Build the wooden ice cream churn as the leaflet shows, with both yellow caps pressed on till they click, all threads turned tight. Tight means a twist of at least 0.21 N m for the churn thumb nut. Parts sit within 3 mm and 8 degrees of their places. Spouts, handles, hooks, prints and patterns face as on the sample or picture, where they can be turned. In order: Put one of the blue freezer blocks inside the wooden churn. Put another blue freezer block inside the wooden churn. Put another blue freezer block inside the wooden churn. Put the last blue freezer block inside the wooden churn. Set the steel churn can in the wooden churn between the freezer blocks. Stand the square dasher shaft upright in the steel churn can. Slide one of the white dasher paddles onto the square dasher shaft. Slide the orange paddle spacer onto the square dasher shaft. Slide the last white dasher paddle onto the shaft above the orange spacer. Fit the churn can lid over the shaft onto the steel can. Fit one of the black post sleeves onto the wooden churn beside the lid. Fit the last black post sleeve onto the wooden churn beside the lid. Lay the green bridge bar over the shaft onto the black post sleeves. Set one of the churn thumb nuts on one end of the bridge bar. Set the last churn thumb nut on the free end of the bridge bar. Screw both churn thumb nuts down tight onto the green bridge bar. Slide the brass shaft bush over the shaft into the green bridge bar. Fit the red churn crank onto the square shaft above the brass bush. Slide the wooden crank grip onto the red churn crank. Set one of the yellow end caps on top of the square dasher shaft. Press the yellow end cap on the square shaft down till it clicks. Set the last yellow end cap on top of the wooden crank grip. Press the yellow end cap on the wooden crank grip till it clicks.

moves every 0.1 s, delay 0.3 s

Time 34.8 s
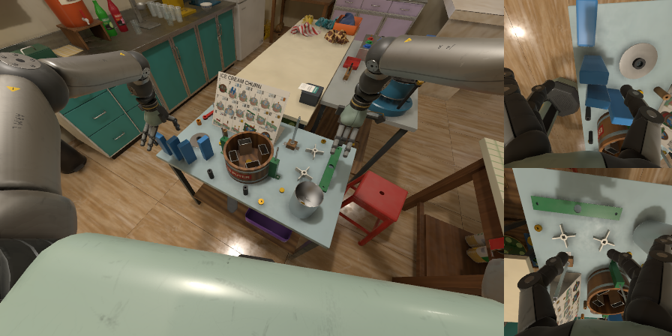C556 R586627373500600500468500405060t500460645i523598633m500538646r477598633e600531303 L400642393498600499559502581104t500562645i523397629m500440647r477397629e399545323

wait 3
R500499498i500504496r500504496
hold
hold
L501499499500499500500t500499500
Ri500504496r500504496 L502504502t500496500m500503500
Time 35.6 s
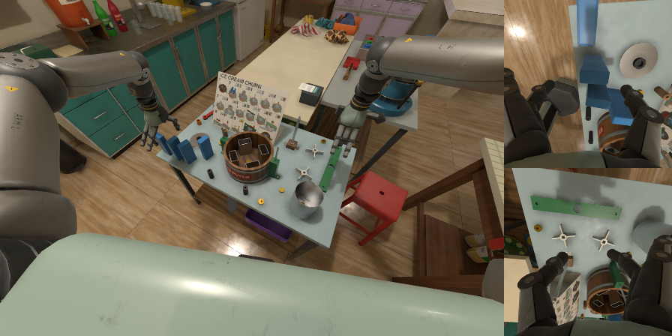C556 R586627373500600500468500405060t500460645i523598633m500538646r477598633e600530302 L400642392498600499559502581104t500562645i523397629m500440647r477397629e399545323

L504510505499498499500t500493500m500507500
L503516504t500490500m500510500
L502519502t500490500m500511500
Rr500504496 L501516499m500511500
Ri500504496 L501511498t500494500m500511500e507516503
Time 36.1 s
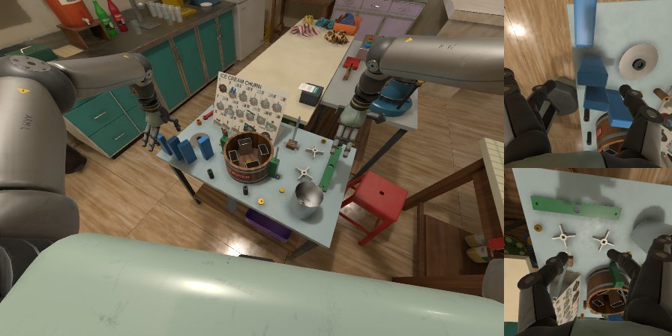C556 R586627373500600500468500405060t500460645i523597634m500538646r477597634e600530303 L401645394499600498557502582098t500559645i523397629m500443647r477397629e402548325

L500505497t500495500m500511500
L500502497t500493500m500512500
Rr500504497 Lt500492500m500511500
Ri500504497 Lt500491500m500505500
